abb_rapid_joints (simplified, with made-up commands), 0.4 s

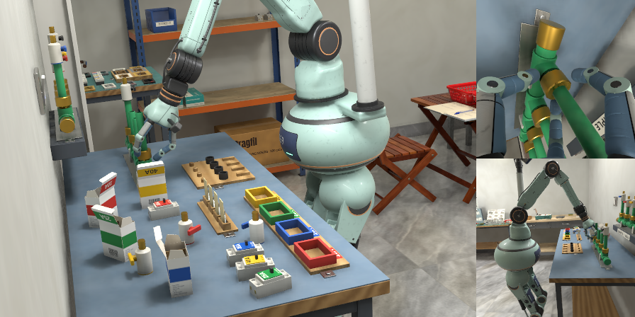R joints -21 33 114 -78 18 108, 544 133 98, 49 -12 -86, 84 -22 51, 49, tips 0 -33 146, 28 16 146, -28 17 147. Torso joints 319. Base. Camera 714 1767 574, -24 -92 -30, -96 27 -8
MoveAbsJ [-20.9,32.6,113.6,-77.9,18.5,108.0], v10, fine, tool0;
g_MoveTo 49.1;
Set_thumb [0.0,-32.6,146.4];
Set_index [28.4,16.0,146.4];
Set_middle [-27.9,16.6,146.8];
Set_torso [318.9];
Set_base [0.0,0.0,0.0];

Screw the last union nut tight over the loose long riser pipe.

MoveAbsJ [-21.0,32.6,113.5,-77.6,18.9,107.9], v10, fine, tool0;
g_MoveTo 35.9;
Set_thumb [0.0,-25.0,146.4];
Set_index [22.8,13.2,146.4];
Set_middle [-21.3,12.4,146.8];
